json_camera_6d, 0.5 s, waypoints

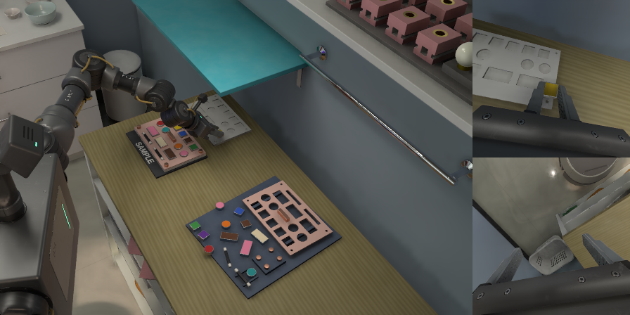R -56 501 967, 0 72 69, -14 -69 71, 110. L -66 -92 1873, 62 23 75, 53 59 -61, 25. Base. Camera 1289, 0 -72 -69
{"right": {"position": [-0.056, 0.501, 0.967], "rotation": [-0.990, 0.097, -0.103, -0.141, -0.688, 0.712], "gripper": 0.110}, "left": {"position": [-0.066, -0.092, 1.873], "rotation": [0.580, -0.777, -0.245, 0.529, 0.588, -0.612], "gripper": 0.025}, "base": [0.000, 0.000, 0.000]}

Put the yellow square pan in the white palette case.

{"right": {"position": [-0.056, 0.501, 0.967], "rotation": [-0.990, 0.097, -0.103, -0.141, -0.687, 0.712], "gripper": 0.110}, "left": {"position": [-0.062, -0.174, 1.964], "rotation": [0.581, -0.776, -0.245, 0.527, 0.588, -0.614], "gripper": 0.019}, "base": [0.000, 0.000, 0.000]}
